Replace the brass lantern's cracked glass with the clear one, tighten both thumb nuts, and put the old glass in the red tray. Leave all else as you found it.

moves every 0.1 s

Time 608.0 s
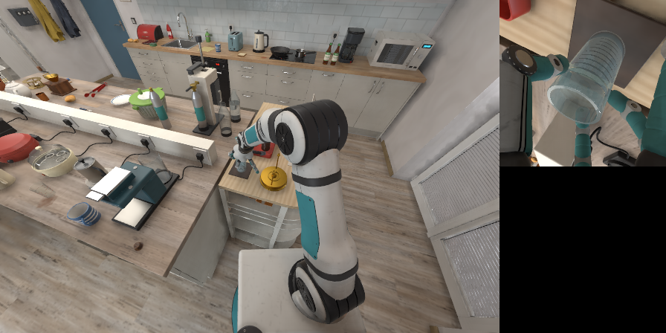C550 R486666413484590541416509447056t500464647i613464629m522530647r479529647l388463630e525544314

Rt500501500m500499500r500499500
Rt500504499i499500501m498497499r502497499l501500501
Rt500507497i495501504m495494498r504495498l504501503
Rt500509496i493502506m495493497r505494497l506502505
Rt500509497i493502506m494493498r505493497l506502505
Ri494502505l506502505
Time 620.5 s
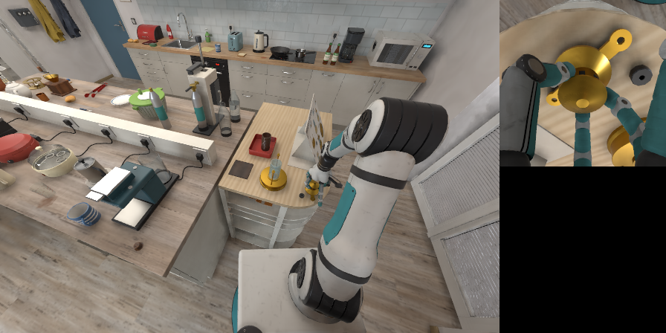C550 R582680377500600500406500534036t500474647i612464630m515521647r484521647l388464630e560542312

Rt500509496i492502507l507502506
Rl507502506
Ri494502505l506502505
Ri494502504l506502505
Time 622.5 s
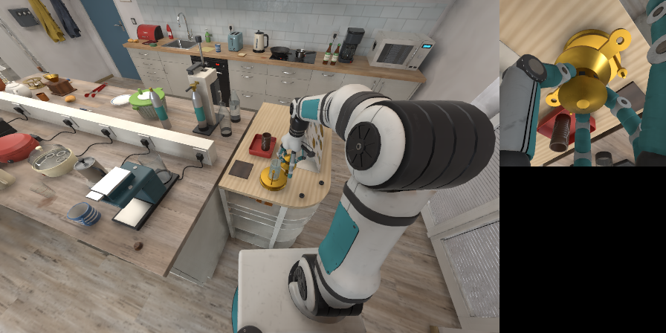C550 R542635385501600500410501544035t500475646i590470645m515520647r485521647l402468641e544531291

R468492530500503501500
R473503525500503501500
R484512515
R495516505
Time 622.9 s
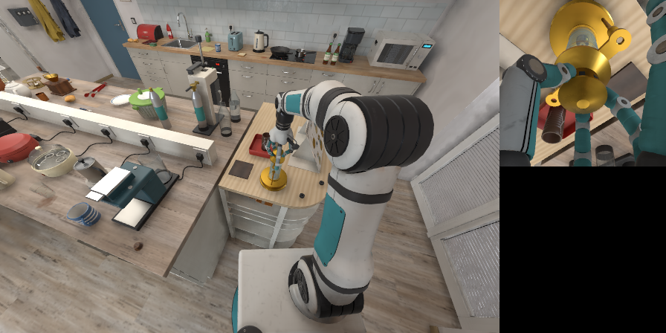C550 R532638395500600499412501547035t500475646i590471645m515520647r485521647l402468641e541535301

R501511499
R502503498501501500500
hold
R501498499
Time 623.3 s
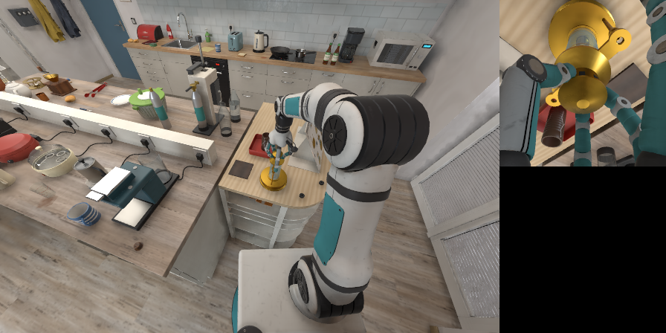C550 R532640395500600500412500548035t500475646i590471645m515520647r485521647l402468641e541535302

hold
hold
R502498499
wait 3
R502501498500500502500
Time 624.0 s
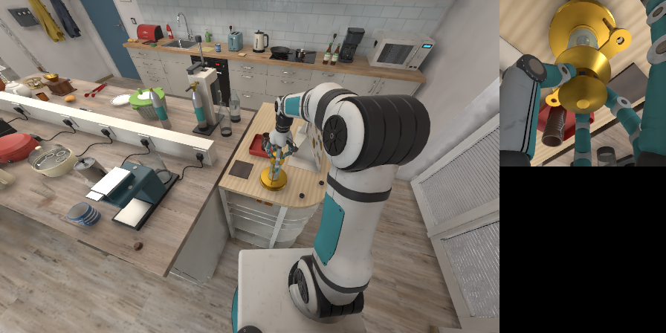C550 R532640395500600500412500548035t500475646i590471645m515520647r485521647l402468641e541535302

R502502498500499503500
R502503499
R501503499500500501500
R501504499
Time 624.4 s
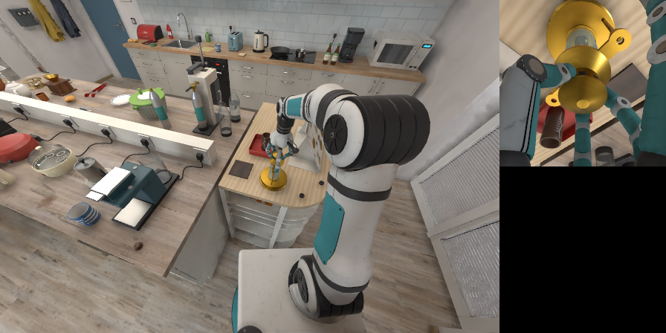C550 R532642395498600500412498547035t500475646i590471645m515520647r485521647l402468641e541535302

R501503499
R501503498
R501504498
R501504499
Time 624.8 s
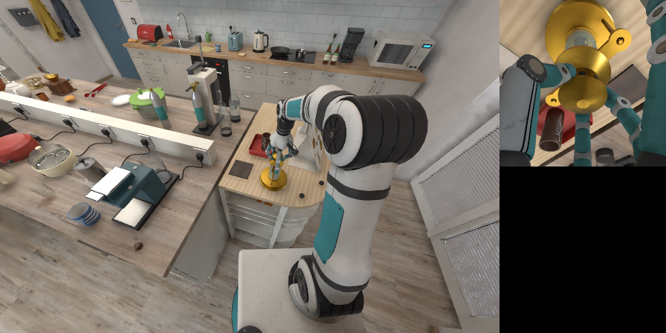C550 R532644394497600500412498547035t500475646i590471645m515520647r485521647l402468641e541536303

R501504499
hold
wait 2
R501499499t500508497m495493497r505494497l499499499
Rt500503499m498498499r502498499l499500500
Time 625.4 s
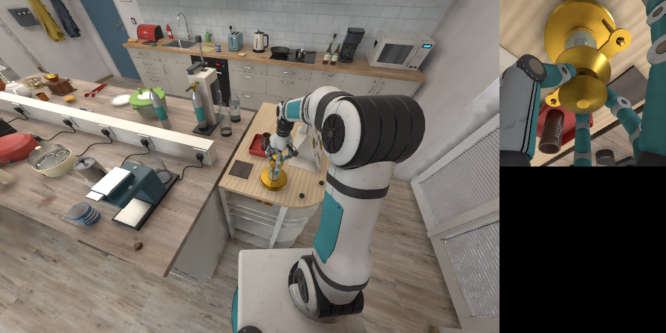C550 R532645394497600500412498547035t500475647i590471645m515520647r485521647l402468642e541536304

Rt500499500m500501500r500501500
Rr499501500
Rt500499500m501501500
Rr499501500l501500501
Rt500497500m502502500r498502500l500500501
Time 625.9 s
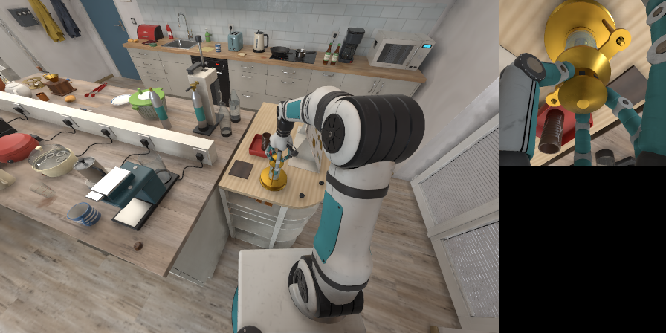C550 R532645394497600500412498547039t500473647i590471645m516522647r484522647l402468641e541536304

Rt500493500i508498496m504506500r496505500l496498497
Rt500490500i513496492m506508500r495507500l492497494
Rt500489500i513496492m507509499r494509500l491497493
Rt500491500i511496492m506508499r494508500l493498495
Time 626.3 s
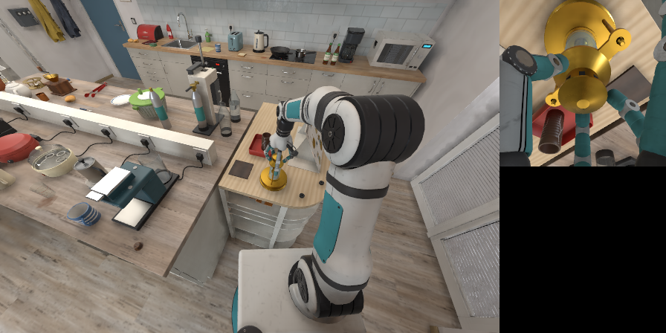C550 R532645394497600500412498547056t500463647i600467639m521529647r479528647l397467638e541536304

Ri511496491l496499497
Ri509497492l496499497
Rl495498496
Ri504499497
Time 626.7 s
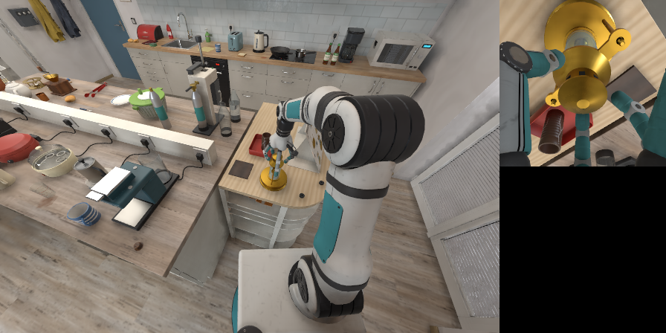C550 R532645394497600500412498547068t500458647i611464630m525534646r475534647l391465633e541536304

Rl496498496
Rl497499497
hold
hold
R501487499
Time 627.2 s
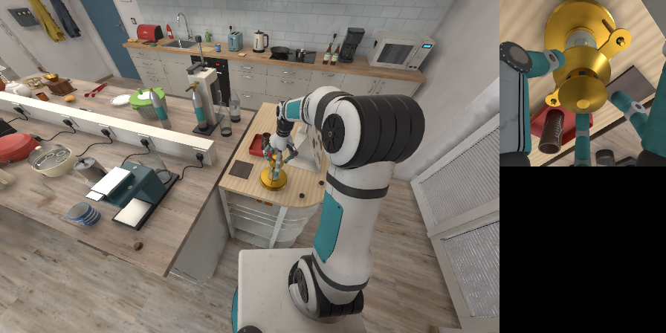C550 R532645394497600500412498547068t500458647i613463629m525534646r475534647l388464630e541536304

R501475499501500500500t500503500m499499500r502498500
R503470497505499499500t500506500m497496500r504495500
R507473493509497497500t500509500m495493500r506493500
R518481484512496496500t500506500m493491500r503496500
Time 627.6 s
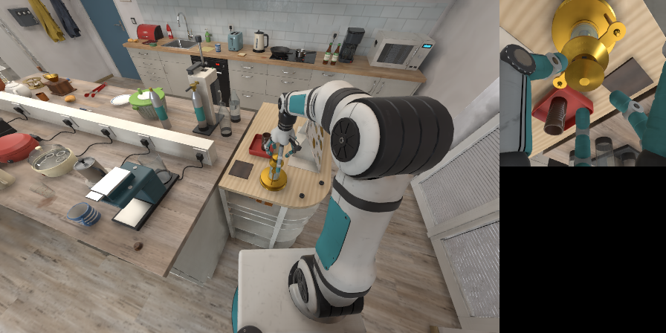C550 R533634393499600507411496545059t500463647i613463629m523531647r478530647l388463629e542532295

R529491476515496495500t500506500m497496500r503495500
R536500471515496495500t500504500m497496500r503496500
R537506471514497496500t500503499m499499499r502497499
R535511476514497496500t500507497i498501502m496495498r504495498l503501503
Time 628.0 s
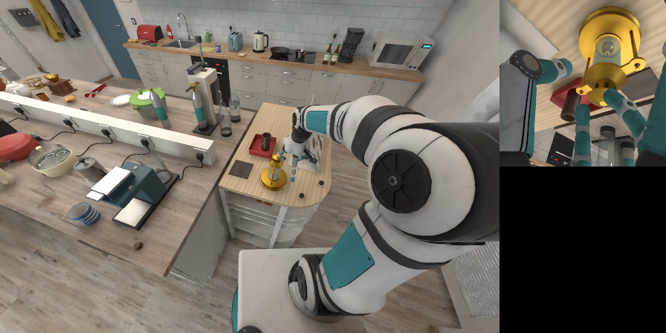C550 R547633383505596529408493539047t500469647i613463629m519526646r481525647l388463629e544528274

R532514482514496495500t500501500i500500499m499499500r501499500l499500500
R533519489507495496500t500503499i499500500m499498499r502497499l501500500
R537524494498495498500t500505498i497501503m497497498r503496498l502501502
R540529500490496500500t500498501i501499499m500501501r500501501l499499498
